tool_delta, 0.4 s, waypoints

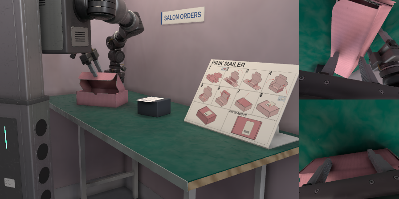R -215 283 1758, -13 99 4, 94 14 -32, 89. L -276 161 1633, 40 91 12, 31 -26 91, 49. Base. Camera 338, 0 18 98, 100 0 0

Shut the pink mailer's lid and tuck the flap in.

R499501501500500500500 L510500528500500500503 B500500500
